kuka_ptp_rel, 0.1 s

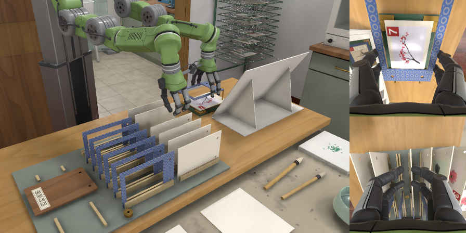R joints 17 25 51 24 52 -122 59, 634 -319 164, 8 15 -98, 85 -53 -1, 14, tips 18 -15 147, 18 15 146, -18 14 146, -18 -15 146. L joints -14 27 43 20 35 -109 19, 623 59 87, 1 0 -100, -86 50 -1, 119, tips 18 68 147, 18 -68 147, -18 -67 147, -18 67 147. Torso joints 812. Base. Camera 978 -1184 651, -33 81 -49, 92 39 2

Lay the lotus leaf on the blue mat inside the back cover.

R: PTP_REL {A1 0.88, A2 4.58, A3 -5.42, A4 -0.26, A5 -4.52, A6 3.98, A7 -4.00}
L: PTP_REL {A1 0.00, A2 0.11, A3 -0.12, A4 -0.04, A5 -0.03, A6 0.05, A7 -0.02}
L: GRIP(104.1)
